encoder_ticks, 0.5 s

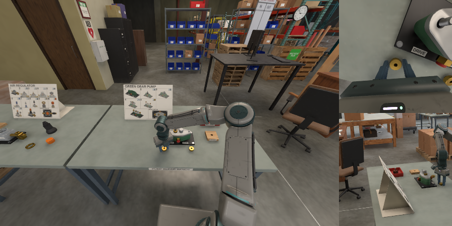R joints 20 57 74 113 -65 66 -128, 457 240 16, 2 -2 -100, 51 -86 3, 38. Torso joints 483. Camera 10 159 649, 80 8 -60, 10 -99 0
2270,2700,2895,3333,1313,2801,596,38,483

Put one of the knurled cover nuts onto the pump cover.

2279,2694,2920,3322,1329,2825,591,23,484
